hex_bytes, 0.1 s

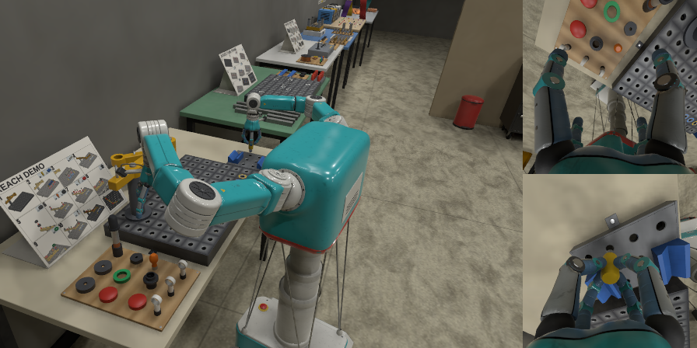R 7 812 1708, 0 100 -1, 2 -1 -100, 18, tips 0 -15 122, 16 0 122, 0 16 123, -16 0 123. L -249 627 882, -1 100 1, -87 -1 49, 126, tips 0 73 123, 73 0 123, 0 -73 123, -73 0 123. Base. Camera 868, 4 50 86, 100 -7 0

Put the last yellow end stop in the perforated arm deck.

7F982C7E9800800800F9B800800800800800800800800800800800800800800800800800800000800800800800800800800800800800800800800800800
